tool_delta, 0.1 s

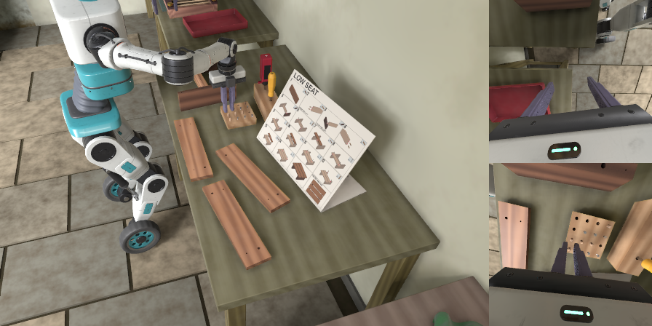R -61 919 1249, 0 100 0, 93 0 37, 16. L -373 779 1842, 0 100 0, -90 0 -44, 86. Base. Camera 998, 0 70 71, 100 0 0

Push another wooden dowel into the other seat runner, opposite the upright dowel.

R501501502500500500500 B500500500
